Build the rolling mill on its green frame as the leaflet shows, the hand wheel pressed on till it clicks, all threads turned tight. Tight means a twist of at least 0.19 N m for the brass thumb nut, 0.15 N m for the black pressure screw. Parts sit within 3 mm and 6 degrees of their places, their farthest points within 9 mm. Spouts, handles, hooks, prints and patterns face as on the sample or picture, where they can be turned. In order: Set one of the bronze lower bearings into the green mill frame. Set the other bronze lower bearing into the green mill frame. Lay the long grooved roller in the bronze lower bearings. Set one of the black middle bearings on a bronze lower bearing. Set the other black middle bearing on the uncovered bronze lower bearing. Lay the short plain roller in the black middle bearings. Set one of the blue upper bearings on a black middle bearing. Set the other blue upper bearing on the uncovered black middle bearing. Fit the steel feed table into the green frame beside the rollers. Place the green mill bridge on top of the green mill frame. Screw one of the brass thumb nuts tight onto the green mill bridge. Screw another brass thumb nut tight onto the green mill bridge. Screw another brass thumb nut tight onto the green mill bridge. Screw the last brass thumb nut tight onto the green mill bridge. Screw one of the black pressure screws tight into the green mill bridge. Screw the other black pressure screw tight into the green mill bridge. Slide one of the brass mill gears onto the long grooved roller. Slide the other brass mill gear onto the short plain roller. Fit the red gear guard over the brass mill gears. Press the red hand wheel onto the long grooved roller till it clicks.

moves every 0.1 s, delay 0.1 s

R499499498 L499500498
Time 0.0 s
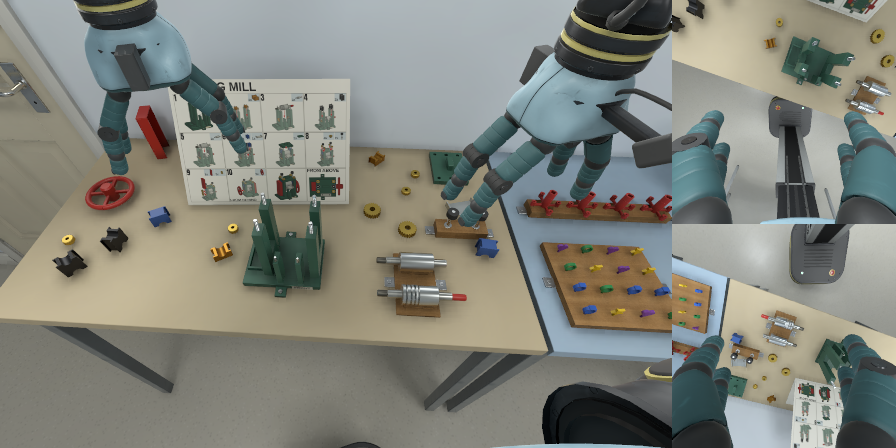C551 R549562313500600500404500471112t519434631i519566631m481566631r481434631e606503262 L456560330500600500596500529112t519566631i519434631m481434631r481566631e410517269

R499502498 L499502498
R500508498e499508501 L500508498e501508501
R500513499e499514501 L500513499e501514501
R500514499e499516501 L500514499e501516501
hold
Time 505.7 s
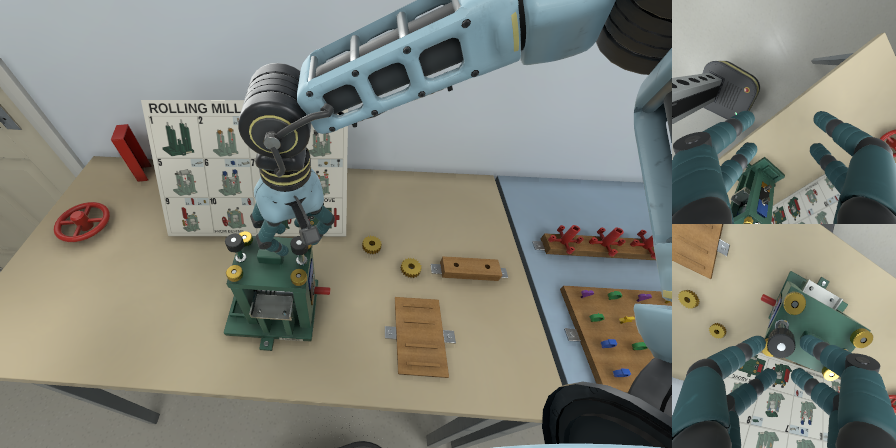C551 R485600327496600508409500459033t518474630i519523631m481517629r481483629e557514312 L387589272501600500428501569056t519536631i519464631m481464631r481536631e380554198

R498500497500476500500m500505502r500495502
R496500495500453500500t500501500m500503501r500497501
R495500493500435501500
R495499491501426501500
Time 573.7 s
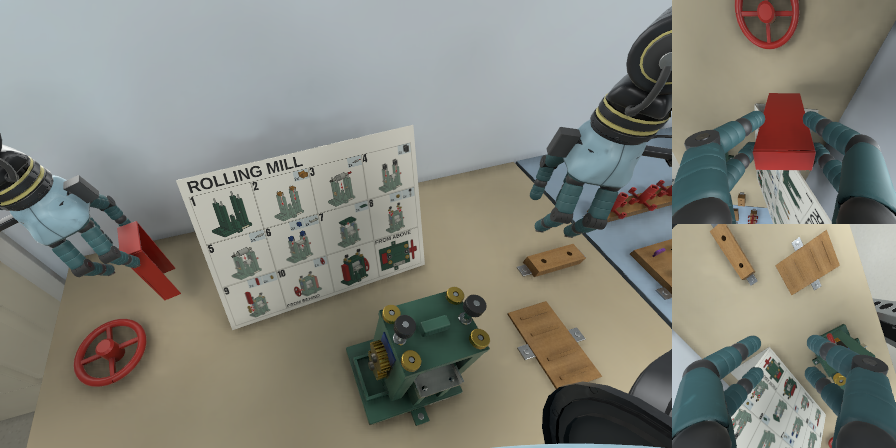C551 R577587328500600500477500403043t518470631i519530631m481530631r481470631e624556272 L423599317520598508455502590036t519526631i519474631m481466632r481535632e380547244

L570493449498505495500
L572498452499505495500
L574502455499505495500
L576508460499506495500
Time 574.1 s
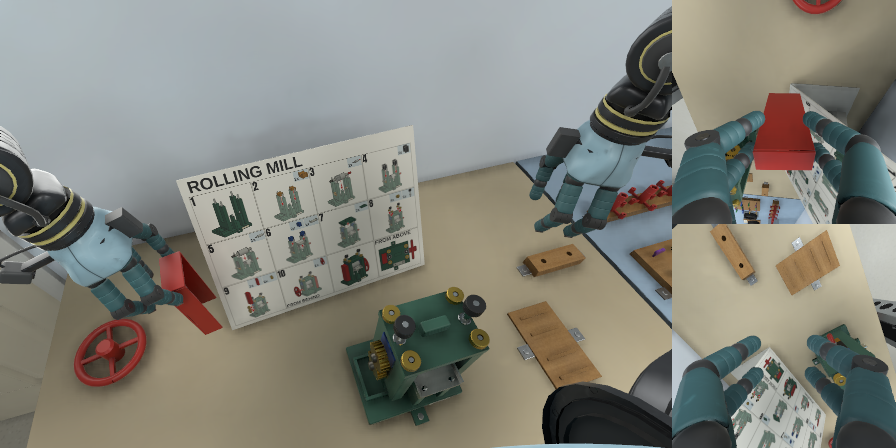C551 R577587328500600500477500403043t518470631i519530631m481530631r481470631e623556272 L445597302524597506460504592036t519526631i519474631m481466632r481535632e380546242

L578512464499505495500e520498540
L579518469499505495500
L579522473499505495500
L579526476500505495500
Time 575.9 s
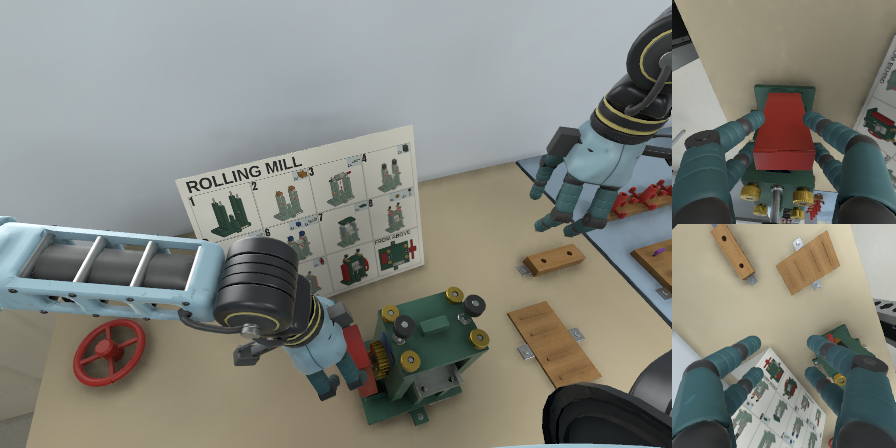C551 R577587328500600500477500403043t518470631i519530631m481530631r481470631e623556272 L503617287533594502472508596036t519526631i519474631m481466632r481535632e409554279

L504501500
L505501501
L506501501500501499500
L506502501
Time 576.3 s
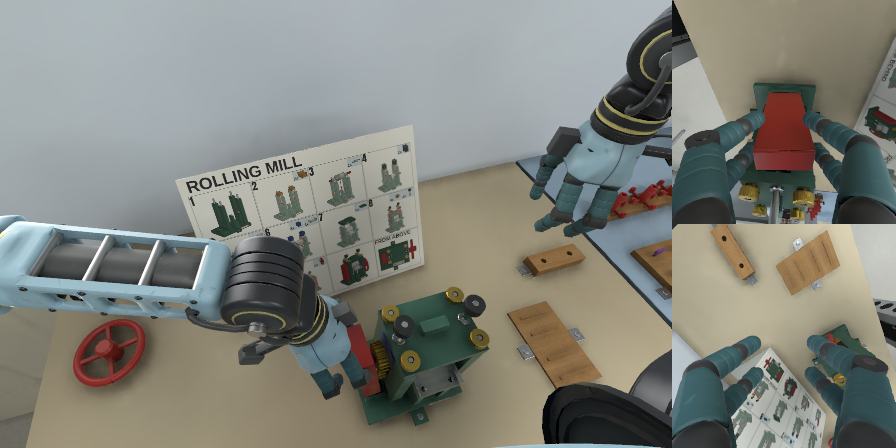C551 R577587328500600500477500403043t518470631i519530631m481530631r481470631e623556272 L504617288533594502472508596036t519526631i519474631m481466632r481535632e410554280

L503503501
L499503501501500500500
L498502499502500501500
L498501497503499502500
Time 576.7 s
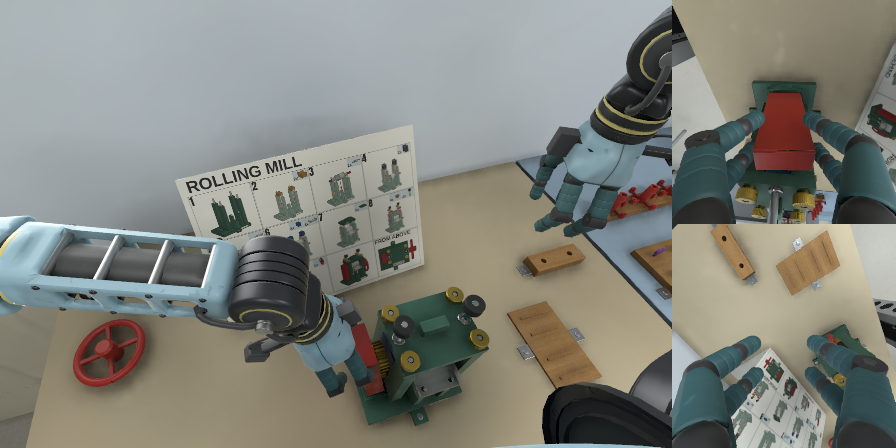C551 R577587328500600500477500403043t518470631i519530631m481530631r481470631e623556272 L505618289533594502472508596036t519526631i519474631m481466632r481535632e412555280

L500501494505499502500
L502501493505499503500e508492505
Re501499499 L504501494505499504500
L506501496503500505500
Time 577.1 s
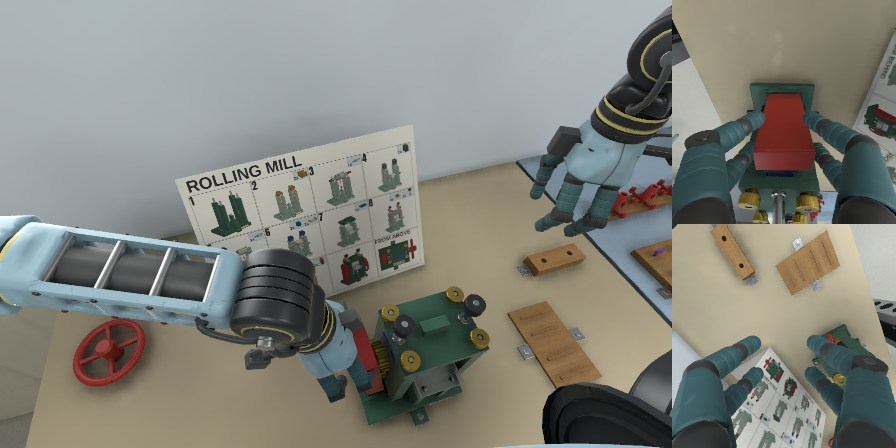C551 R577586328500600500477500403043t518470631i519530631m481530631r481470631e623555272 L506618287531595506471503596036t519526631i519474631m481466632r481535632e413553281

L506501498501500505500
L507502499499500506500
L507501500499500506500
L507500500499500506500
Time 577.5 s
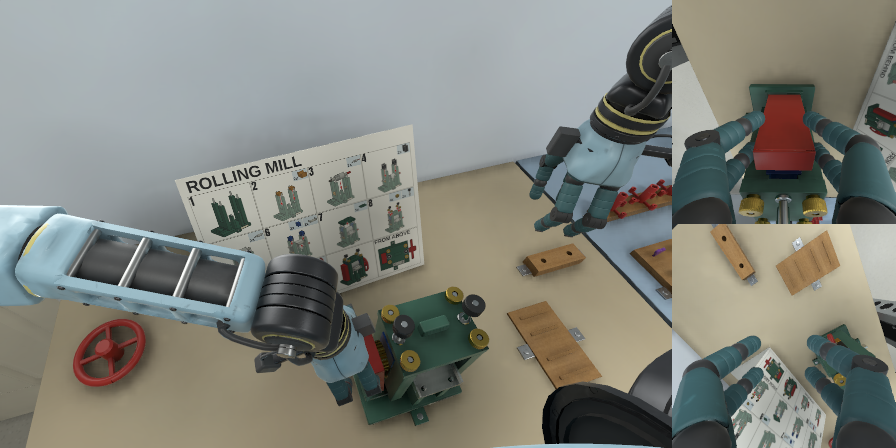C551 R577587328500600500477500403043t518470631i519530631m481530631r481470631e623555272 L508620287525597507471500596036t519526631i519474631m481466632r481535632e418551283

L507500500499500506500
L507500500499500505500
L506501500499500504500
L504502499499500503500
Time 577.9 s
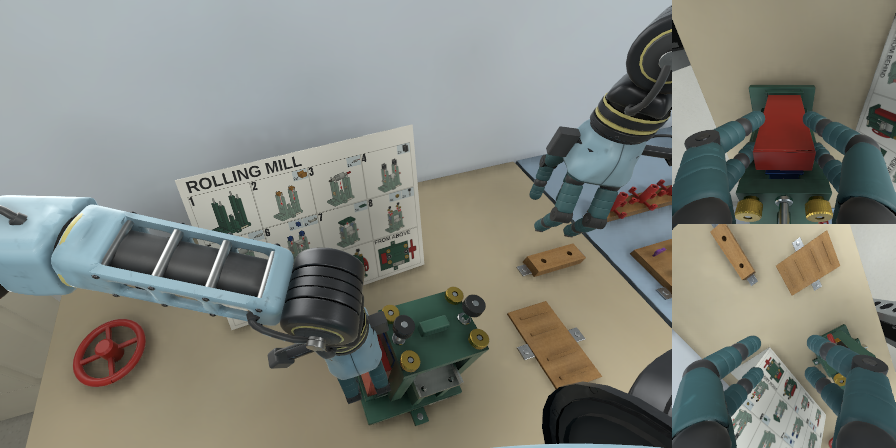C551 R577586328500600500477500403043t518470631i519530631m481530631r481470631e623555272 L510620288519598505471500596036t519526631i519474631m481466632r481535632e424551285

L502502499
hold
hold
hold
L499500499
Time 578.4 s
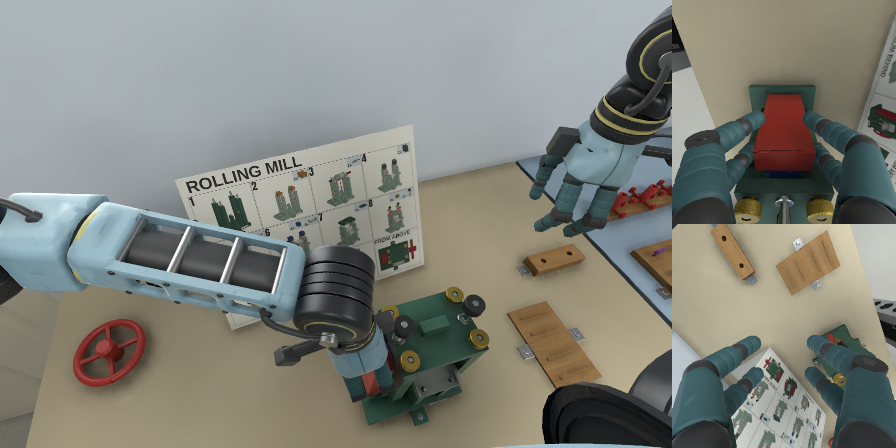C551 R577587328500600500477500403043t518470631i519530631m481530631r481470631e623555272 L511620288517598505471500596036t519526631i519474631m481466632r481535632e427551286

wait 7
Lt500510500i500491500m500538486r500461486
Lt500518500i500482500m500530490r500469490
Lm500528491r500471491
Lm500527492r500472492
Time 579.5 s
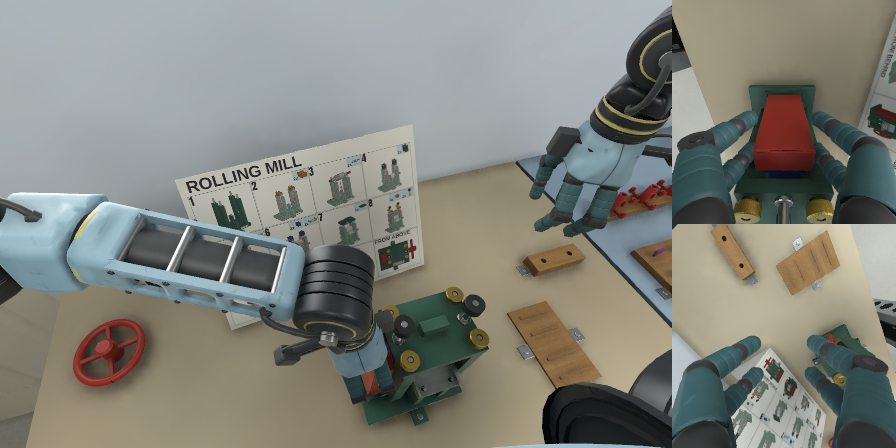C551 R577586328500600500477500403043t518470631i519530631m481530631r481470631e623555272 L511620288517598505471500596058t519538631i519463631m481465632r481535632e426551286

Lm500526493r500474493
Lm500524493r500476493
Lt500501500m500523494r500477494
Lm500521494r500479494
Lm500520495r500481495
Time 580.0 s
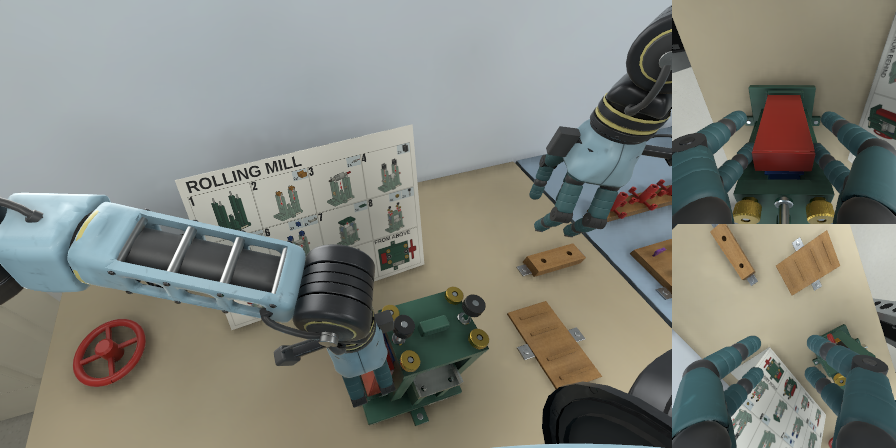C551 R577586328500600500477500403043t518470631i519530631m481530631r481470631e623555272 L511620288517598505471500596071t519544631i519456631m481465631r481535631e427551286

Lm500518496r500482496
Lm500517497r500484497
Lm500515497r500485497
Lm500513498r500487498
Lm500512498r500488498
Lm500510499r500490499
Lm500509499r500491499
Lm500507499r500493499
Lm500505500r500494500
Lm500504500r500496500
Lm500503500r500497500
Lm500501500r500499500
Lm500500501r500500501
Lm500499500r500501500
Lm500498500r500502500
Lm500497500r500503500
Lm500495500r500505500
Lm500495500r500505500
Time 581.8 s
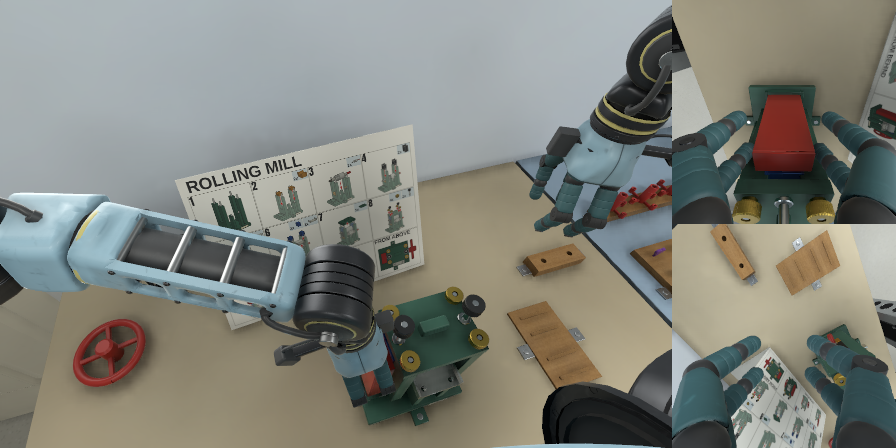C551 R577586328500600500477500403043t518470631i519530631m481530631r481470631e623555272 L511620288517598505471500596072t519544631i519456631m481461631r481539631e427551286

Lr500504500
hold
hold
Lm500499500
hold
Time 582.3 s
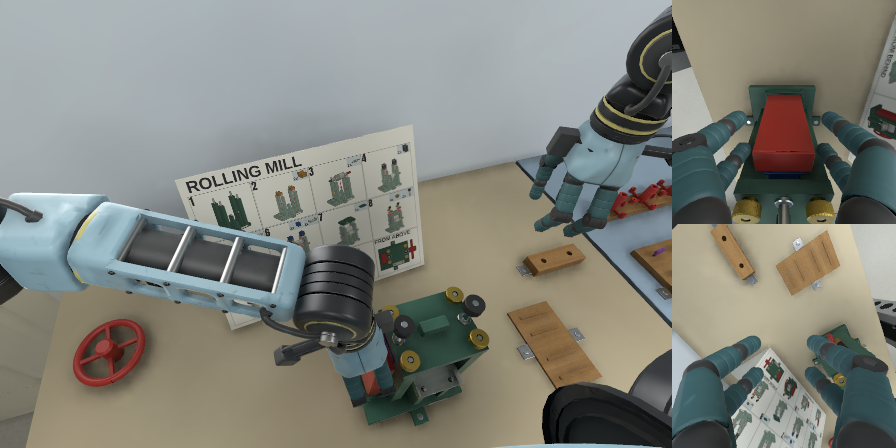C551 R577586328500600500477500403043t518470631i519530631m481530631r481470631e623555272 L511620288517598505471500596072t519544631i519456631m481456631r481543631e427551286

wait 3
L499499498
hold
hold
L498497498
L495483497
L492467496
L490450496
L490443496
